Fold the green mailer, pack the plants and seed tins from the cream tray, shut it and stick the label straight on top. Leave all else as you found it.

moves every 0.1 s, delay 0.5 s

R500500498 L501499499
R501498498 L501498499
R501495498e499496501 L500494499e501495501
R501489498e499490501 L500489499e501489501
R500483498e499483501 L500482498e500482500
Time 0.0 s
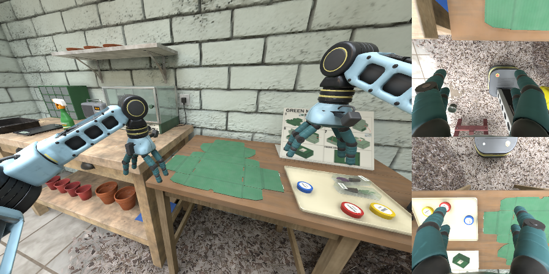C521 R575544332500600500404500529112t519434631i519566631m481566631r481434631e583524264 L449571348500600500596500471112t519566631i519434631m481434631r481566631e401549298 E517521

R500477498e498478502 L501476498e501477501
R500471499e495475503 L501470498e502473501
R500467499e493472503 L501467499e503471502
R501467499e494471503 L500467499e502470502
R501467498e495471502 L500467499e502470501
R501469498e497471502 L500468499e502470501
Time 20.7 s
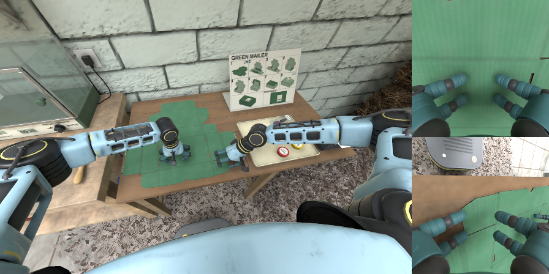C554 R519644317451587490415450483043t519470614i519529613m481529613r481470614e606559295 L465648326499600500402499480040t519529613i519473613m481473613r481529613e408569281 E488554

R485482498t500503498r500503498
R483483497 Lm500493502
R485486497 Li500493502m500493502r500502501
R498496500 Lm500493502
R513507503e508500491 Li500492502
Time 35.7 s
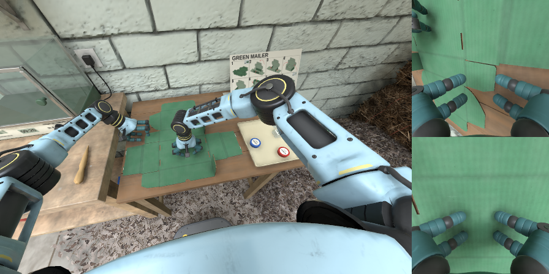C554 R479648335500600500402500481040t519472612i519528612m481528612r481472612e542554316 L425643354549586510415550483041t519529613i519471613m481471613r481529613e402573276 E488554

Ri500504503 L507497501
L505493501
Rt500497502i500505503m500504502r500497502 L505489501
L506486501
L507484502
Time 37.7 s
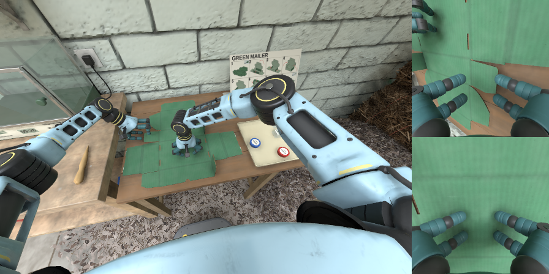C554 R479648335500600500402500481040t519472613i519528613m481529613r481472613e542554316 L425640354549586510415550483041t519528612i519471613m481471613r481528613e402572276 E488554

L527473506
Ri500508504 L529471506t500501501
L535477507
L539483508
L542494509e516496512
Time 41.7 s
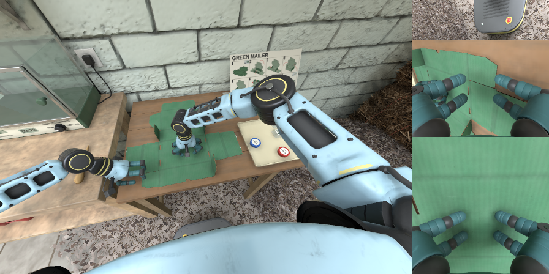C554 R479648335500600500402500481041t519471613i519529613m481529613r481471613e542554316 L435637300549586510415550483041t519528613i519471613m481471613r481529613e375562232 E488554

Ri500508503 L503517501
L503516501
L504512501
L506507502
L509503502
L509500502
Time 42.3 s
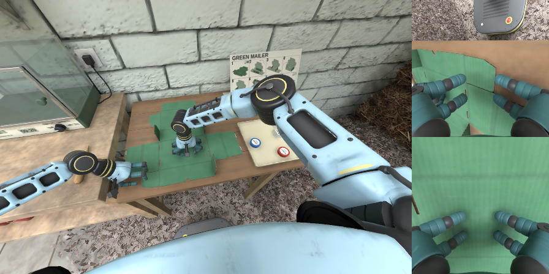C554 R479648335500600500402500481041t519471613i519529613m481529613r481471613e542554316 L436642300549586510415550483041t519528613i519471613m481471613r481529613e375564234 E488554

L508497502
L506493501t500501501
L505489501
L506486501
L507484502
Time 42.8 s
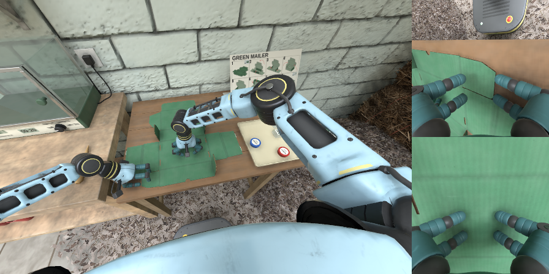C554 R479648335500600500402500481041t519471613i519529613m481529613r481471613e542554316 L438645301549587510415550483041t519528612i519471613m481471613r481528612e376566235 E488554

L508483502t500499499
L510483503e499493502
L513482503t500498499r500498499
Rt500494502 L515483503t500498499
L514485503
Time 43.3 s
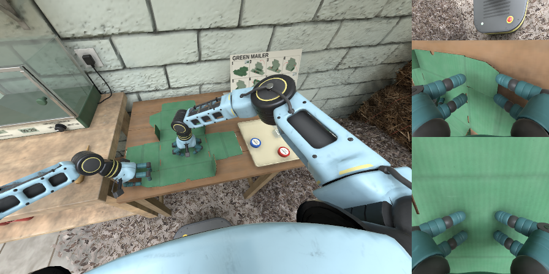C554 R479648335500600500402500481042t519471613i519529613m481529613r481471613e542554316 L439641301549587510415550483042t519530614i519471613m481471613r481530614e376565235 E488554

Rr500496502 L501495501t500499499r500499499
L487506498
L480518496
L481524497
L491527498t500501501r500501501
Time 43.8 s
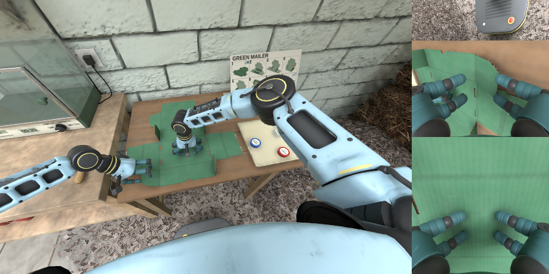C554 R479649335500600500402500481042t519471613i519529613m481529613r481471613e542554316 L441635301548587510415549483041t519529613i519471613m481471613r481529613e376563236 E488554

L500525501
L512518503
L521507505
L525492505
L526479505
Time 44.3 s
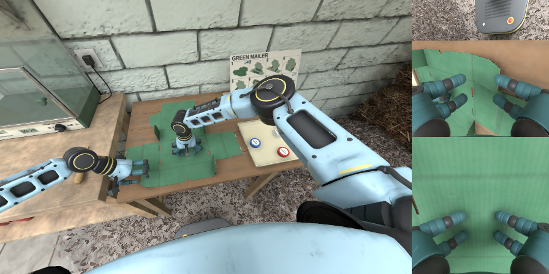C554 R479649335500600500402500481042t519471613i519529613m481529613r481471613e542554316 L437639300549586510415550483040t519528612i519471613m481471613r481528612e375564234 E488554

L527472506
L530471507
L535477507e505499521
L539484508r500499499
L541494509t500499499
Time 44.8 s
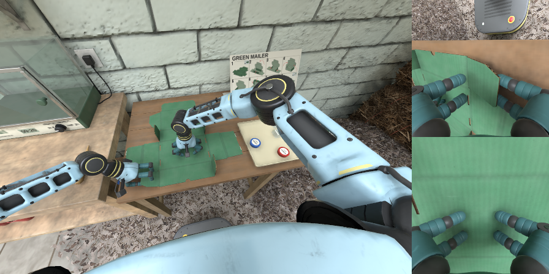C554 R479649335500600500402500481042t519471613i519529613m481529613r481471613e542554316 L443642301549586510415550483042t519529613i519471613m481471613r481529613e376566238 E488554

Ri500507503 L542502509
L539511508
L534518506
L527523505
L520524504
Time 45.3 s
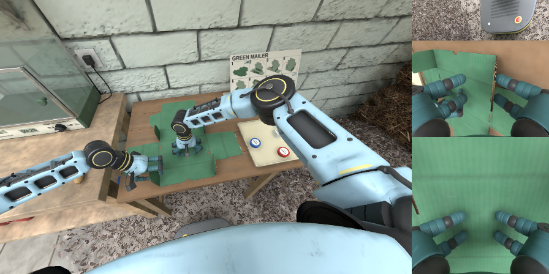C554 R479648335500600500402500481042t519471613i519529613m481529613r481471613e542554316 L456633304549587510415550483042t519529613i519471613m481471613r481529613e379567246 E488554

L513521503
L508516502t500501501
L504510501r500501501
L501503500
Rm500504501 L493489498
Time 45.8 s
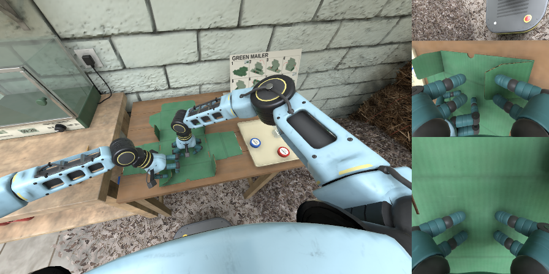C554 R479648335500600500402500481042t519471613i519529613m481529613r481471613e542554316 L469640307549587509415550483041t519528612i519471613m481471613r481528612e385573255 E488554

L483475496
L470468494t500502501
Rt500495502 L462471490
L465480477
L474489464499500499500t500499500
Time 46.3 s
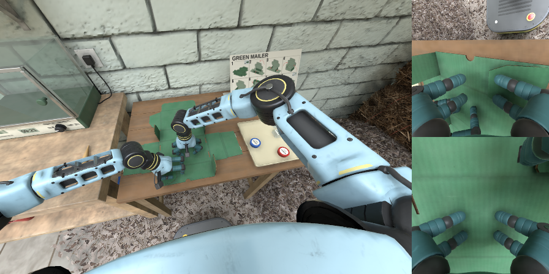C554 R479648335500600500402500481042t519471613i519529613m481529613r481471613e542554316 L471643307549587510415550483040t519527612i519471613m481471613r481527612e386574257 E488554

L487495462494500495500
L497498468489499491500
L505500478485499488500
Ri500507502 L510500484483498486500
L512500487483498485500
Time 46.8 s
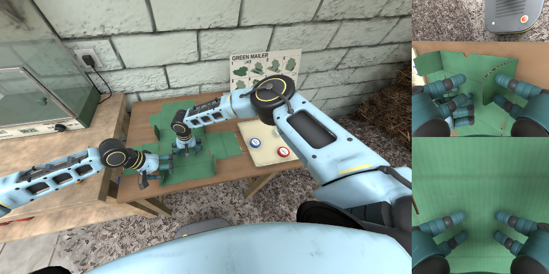C554 R479648335500600500402500481042t519471613i519529613m481529613r481471613e542554316 L459633302549586510415550483042t519529614i519471613m481471613r481529613e378567243 E488554

L513500488483498484500e502505504
L513501489483497484500
Rr500497501 L513501490484497485500
L510501493488498489500
hold
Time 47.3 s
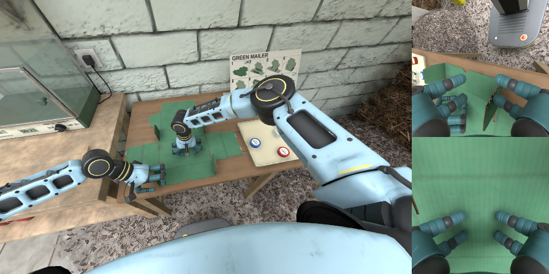C554 R479648335500600500402500481042t519471613i519529613m481529613r481471613e542554316 L459632291560580499423558473041t519529613i519471613m481471613r481529613e376566238 E488554

hold
hold
hold
hold
L499505508
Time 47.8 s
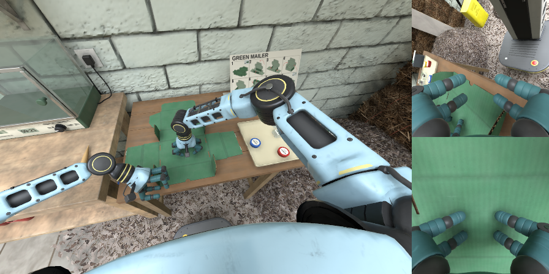C554 R479648335500600500402500481042t519471613i519529613m481529613r481471613e542554316 L463632286575564485436564457041t519529613i519471613m481471613r481529613e377569239 E488554

L498508516
L497504520
L497495519
L497485521
L496478524
L495476531r500499499
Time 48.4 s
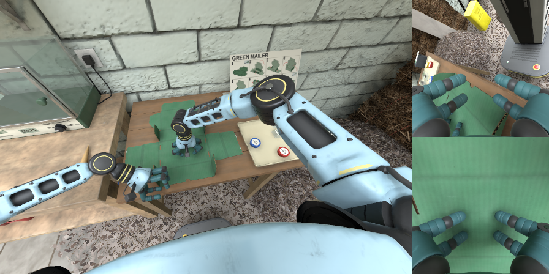C554 R479648335500600500402500481042t519471613i519529613m481529613r481471613e542554316 L463633287576564485437565457041t519529613i519471613m481471613r481529613e378570241 E488554

L493477537
L492481542
L492487544e511500527
L492494544e513502528
L493500542e515503529
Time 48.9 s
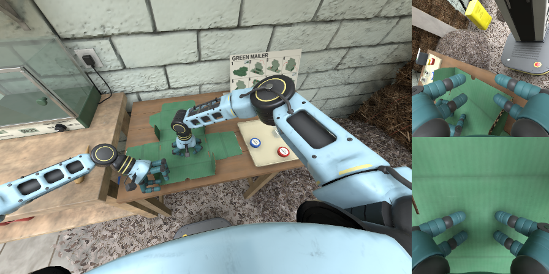C554 R479648335500600500402500481042t519471613i519529613m481529613r481471613e541555316 L462629295576564485437564456041t519529613i519471613m481471613r481530614e379570245 E488554

L493508539
Ri500506502 L495512533r500502501
L499505510
L505494484r500503502
L508490462r500504502
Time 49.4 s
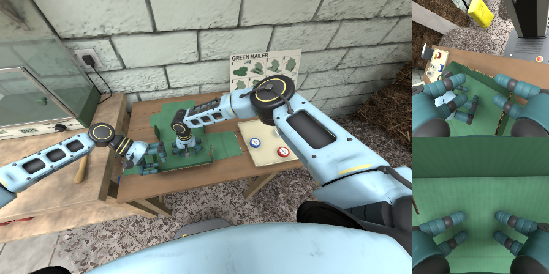C554 R479648335500600500402500481042t519471613i519529613m481529613r481471613e541554316 L459623310575564485437564456041t519529613i519471613m481471613r481527612e383570255 E488554

L510491451500500500500
L509488455r500504502
L508483464r500504502
L506484478r500501501
Lr500500499
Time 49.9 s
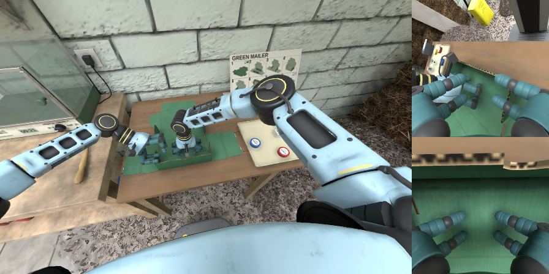C554 R479648335500600500402500481041t519471613i519529613m481529613r481471613e541554316 L458623315575564485437564457041t519529613i519471613m481471613r481527612e384570255 E488554

L502496496r500499499
hold
hold
hold
R502489499t500491505i500510505m500507504r500493504
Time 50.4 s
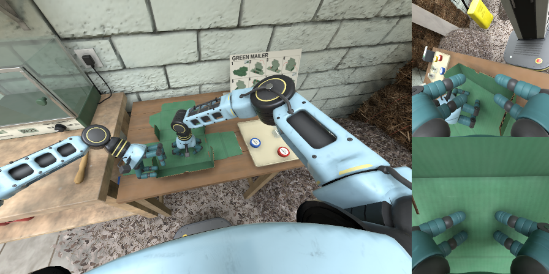C554 R479648335500600500402500481042t519471613i519529613m481529613r481471613e542554316 L461618301575564485437564457041t519529613i519471613m481471613r481530614e379567246 E488554

R502467499i500511505m500508504 L501500501501502501500t500497497i500503497m500503497r500497497e500496503
R501446499t500491505 L505500500507509506500t500499499i500502499m500502499r500498499
R504433497t500496502i500504502m500504503r500496503 L509501498513517512500t500494497i500509496m500510496r500490496
R512437492499500504500t500499500i500501500m500502501r500498501e530463501 L513502497519524517500t500498498i500503498m500503498r500497498
R522447489498500509500t500501499i500499500e546468500 L514503498521527519500m500502498r500498498
R536461485497500515500t500502499e567478498 L514503500522528519500t500499498i500502499m500502499r500498499
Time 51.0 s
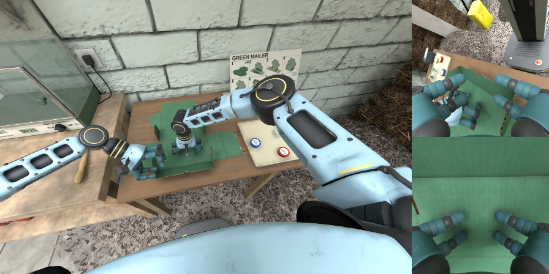C554 R479646334500600500402500481051t519466617i519533617m481532616r481468616e543552315 L461617300575564484436564457040t519528613i519472612m481472613r481529613e379566245 E488554

R546471480496500520500e586486491 L514504500522529520500t500497498i500503498m500503498r500497498
R553477476495499523500 L514503499522529520500t500492496i500510495m500510495r500489495
R556480473494499524500 L514504498522529520500t500499500i500501500m500501500r500499500
R556481472494499525500 L513503498522528519500t500497499i500505498m500505498r500495498
R556484473494500525500t500497502i500503502m500503502r500497502 L513504498522528519500t500502502i500496502m500496502r500504502
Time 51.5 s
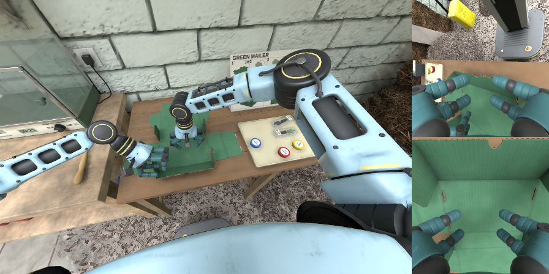C554 R483625332495600500402495481056t519464618i519536618m481535618r481465618e558538316 L464618299558579481419557488032t519524610i519477610m481477610r481524610e382564254 E488554

R554492475495500524500 L513504497522528519500
R552501477495500523500 L513504497523528520500e522489528
R549516481495500520500r500499501 L513504497523528520500
R546530485496500518500 L512505497523529519500
R544543489497500515500 L512505497522529519500
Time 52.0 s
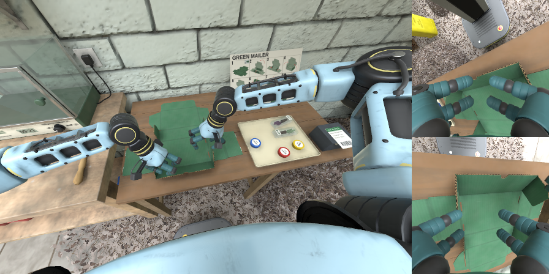C554 R505615322461592493410460482055t519464618i519536618m481536618r481465618e596541304 L469620299526596493413527541021t519520608i519482607m481482607r481518607e388562265 E488554

R541549491497500513500 L511505497522529519500
R529538494498500509500 L511505496522528519500
R517522496 L511506497522528519500
L510509497521527518500
L508515499519524517500
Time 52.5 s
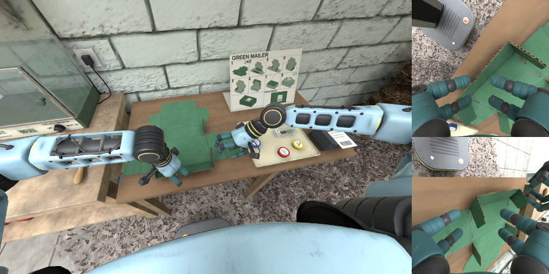C554 R522620315438578488424437485060t519462620i519538620m481538620r481462620e617552282 L472623299503599516431491572026t519521609i519479609m481479609r481521609e397558276 E488554

L505528503514517512500
L501539508
L498538512
L496530514
L496522515
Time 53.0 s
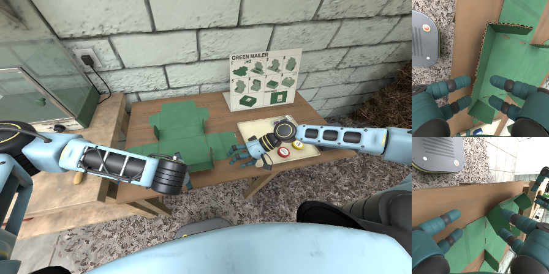C554 R531632313431571486431429486060t519462620i519538620m481538620r481462620e619555277 L477626299490587548474451583026t519521609i519479609m481479609r481521609e410557284 E488554

L496517515t500495500i500505500m500505500r500495500
L497512511
Lt500495500
Lt500495500i500505500m500505500r500495500
Lt500495500i500504500m500505500r500495500
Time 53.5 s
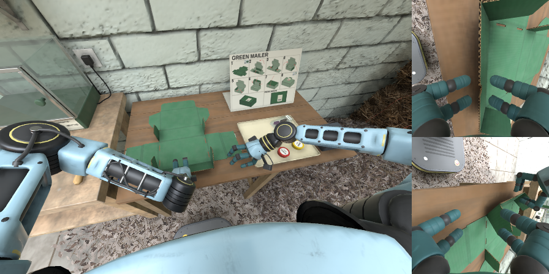C554 R531632313431571486431429486060t519462620i519538620m481538620r481462620e619555277 L477638303489583555484444581026t519521609i519479609m481479609r481521609e415562286 E488554

Lt500495500i500504500r500495500
Lt500495500i500504500m500505500r500495500
Lt500495500i500504500m500505500r500495500
Lt500495500i500504500r500495500
Lt500495500i500504500m500505500r500495500
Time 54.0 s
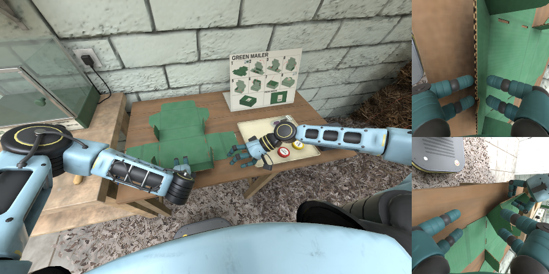C554 R531632313431571486431429486060t519462620i519538620m481538620r481462620e619555277 L476642307489583555484444581012t519514609i519485609m481485609r481514609e414563285 E488554

Lt500500499i500504500m500499500r500495500
Lt500498498i500503498m500504498r500497498
Lt500494494i500509492m500510491r500492492
Lt500490492i500514487m500516486r500487487
Lt500490491i500515486m500516485r500486486
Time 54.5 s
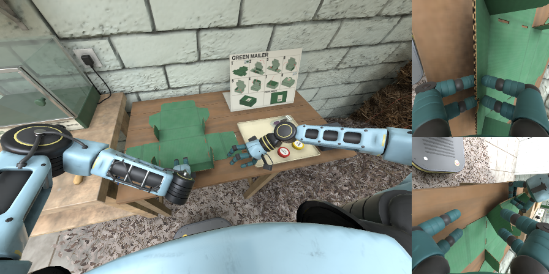C554 R531632313431571486431429486060t519462620i519538620m481538620r481462620e619555277 L476642307489583555484444581001t519507610i519490609m481491609r481508609e414563285 E488554

Lt500491493i500514488m500515487r500486488
hold
hold
L499500499
hold
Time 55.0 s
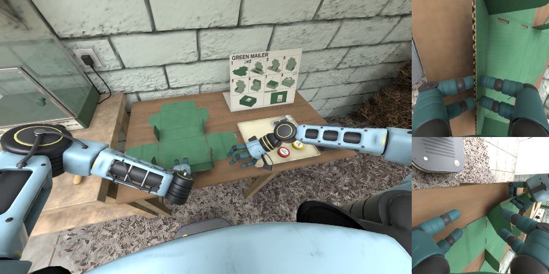C554 R531632313431571486431429486060t519462620i519538620m481538620r481462620e619555277 L476642307489583555484444581000t519506607i519492607m481492608r481506607e414563285 E488554

R499499498
R498498498
hold
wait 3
L499493499500500497500
L500486499501500494500
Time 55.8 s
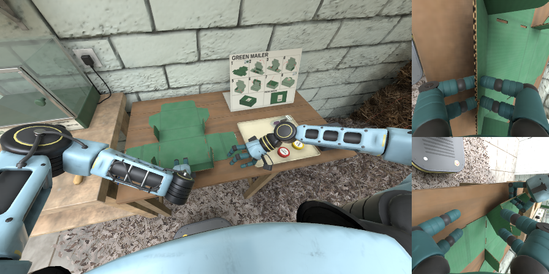C554 R530631313431571486431429486060t519462620i519538620m481538620r481462620e619555277 L476642307489583555484444581000t519506607i519492607m481492608r481506608e414563285 E488554

L500480499501500491500
L500477499502500490500
L500476500502500490500
R500500499 L500478500502500491500e483485493
L500484500e488489495
L500491500501500496500
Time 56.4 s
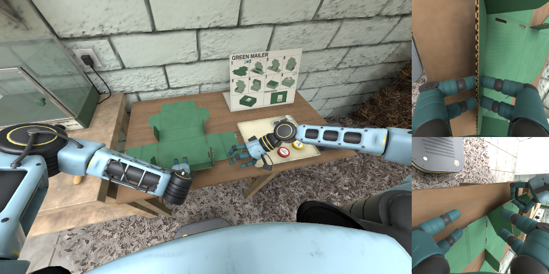C554 R530631313431571486431429486060t519462620i519538620m481538620r481462620e619555277 L476638307493583555481444581000t519506607i519493607m481492608r481505608e411561284 E488554

L500496499t500492495m500515487r500487487
hold
hold
hold
hold
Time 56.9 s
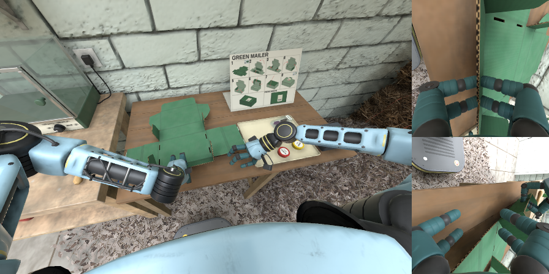C554 R531631313431571486431429486060t519462620i519538620m481538620r481462620e619555277 L477631307501582557475445580000t519506607i519493607m481493608r481505608e406557282 E488554

hold
L498500498
hold
hold
L499499498
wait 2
R496499514
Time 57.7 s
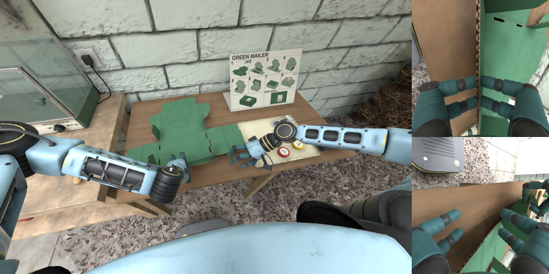C554 R531631313431571486431429486060t519462620i519538620m481538620r481462620e619555277 L477631307501582557475445580000t519506607i519493607m481493608r481506608e405557282 E488554

R493499529e487496526
R491499541
R490499546
R490499547
R490498545t500501500i500498500m500498500r500502500 L500501498t500492496m500514486r500486486
R494496534t500502499i500498499m500498499r500502499 L502507499500501502500
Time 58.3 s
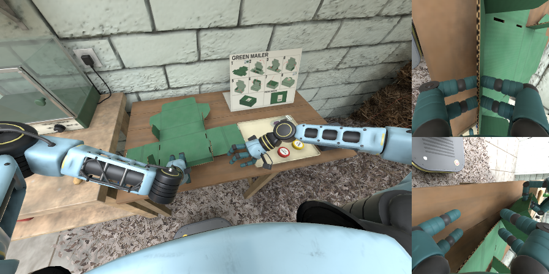C554 R530631317431571486431429486060t519462620i519538620m481538620r481462620e617555280 L476630307501582557475445580000t519506607i519493607m481493608r481506608e405557282 E488554

R498494522 L504514499499501505500
R502493512 L506519500498501507500
R505492507 L507521500498501508500
R506491506 L507522500498501509500i500513489r500485485
R503489506 L507522499498501508500
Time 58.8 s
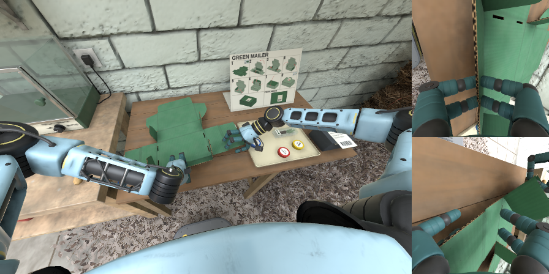C554 R527631335431571485431429486059t519462620i519537620m481537620r481462620e609555292 L477631307501582557475445580000t519505607i519493607m481493608r481506608e406557282 E488554

R491477507 L504516499499501506500
R476464508e492487510
R460456507e486484515
R449455504e481482519
R441462500e475484523
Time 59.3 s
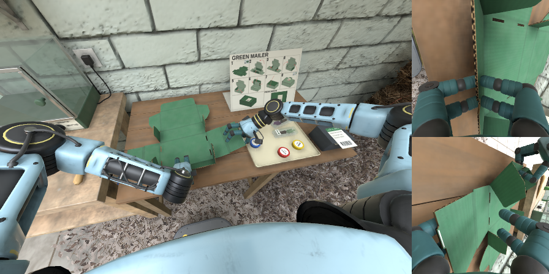C554 R528628339431571486431429486057t519463619i519536619m481536619r481463619e609554293 L479640307491583555482444581000t519505608i519492608m481493608r481506608e415562286 E488554

R440470496e471484524
R451481495
R468491495t500501500i500499500m500499500r500501500
R499501502t500502499i500499499m500499499r500501499
R526509510
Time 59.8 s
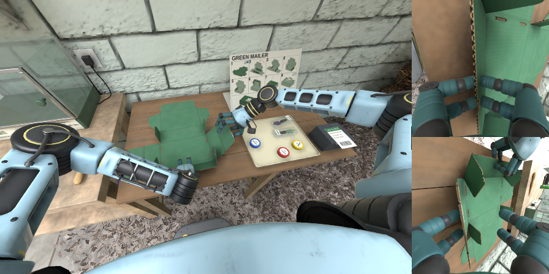C554 R514614342431571486430430486057t519463619i519536619m481536619r481464619e603549299 L480642307489583555484444581000t519505608i519492608m481493608r481506608e417563287 E488554

R544517519t500502498
R549523524t500502499i500500499e511514492
R545527531e500514500
R537529537
R523526546t500499500
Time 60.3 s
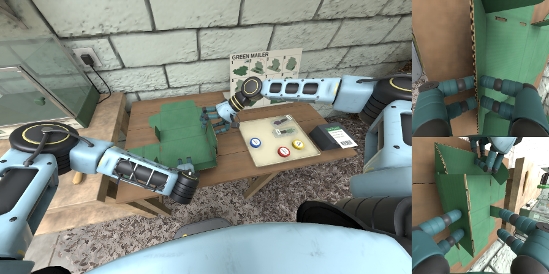C554 R505609342431571486430430486055t519464618i519535619m481535618r481464618e599546303 L480641307489583555484444581000t519505608i519492608m481493608r481506608e418563287 E488554

R510520553501500500500t500506496i500493495m500494495r500507495e463526524
R498513556504500500500t500504499i500493499m500493499r500507499e457527523
R488508554508501501500t500510496i500484495m500484495r500516495e455527521
R478502546517501503500t500502499i500496499m500496499r500503499
R469497537527501505500t500506497i500492496m500492496r500508496
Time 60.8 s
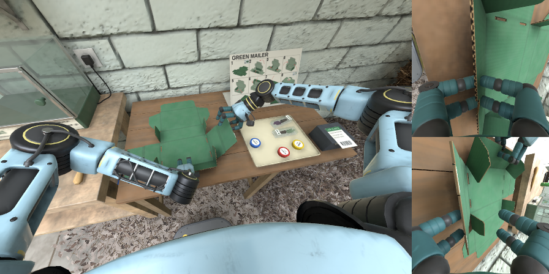C554 R521620355431570485431429486053t519466617i519535618m481535618r481465618e598553303 L480641307489583555484444581000t519505608i519492608m481493608r481506608e417563287 E488554

R464492530534501506500t500499499i500503499m500503499r500497499
R460489527538501507500t500498499i500504499m500504499r500496499
R459487526539501508500
R461488525537501508500
R472491518528502506500i500502500
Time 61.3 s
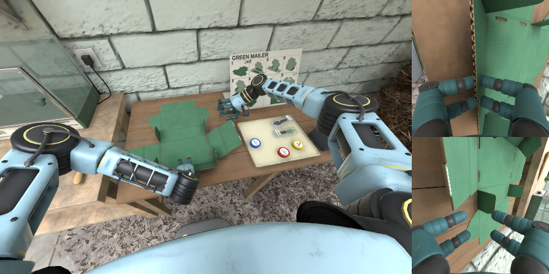C554 R515623377428569498434430473033t519474613i519524613m481524613r481476614e584562310 L480641307489583555484444581000t519505608i519492608m481493608r481506608e418563287 E488554

hold
R493497503 Lt500493496i500514488m500515485
hold
hold
hold
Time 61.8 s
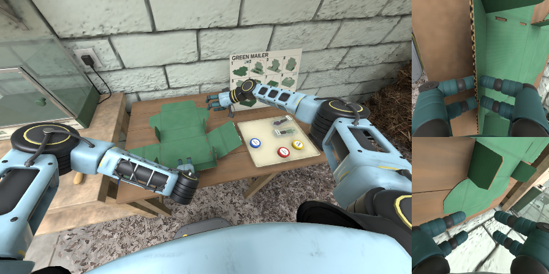C554 R502620387422557526439443445041t519471613i519528613m481528613r481472613e584567309 L480642307489583555484444581000t519505608i519492608m481493608r481506608e418563287 E488554

L499501500499500500500t500495497i500511491m500512489r500488489
R499499499 Lt500498499i500504497m500504496r500496496
Lt500501500i500499500m500499500r500501500
Lt500503500i500497500m500497500r500503500
Lt500505500i500495500m500495500r500505500
Lt500514500i500486500m500486500r500514500
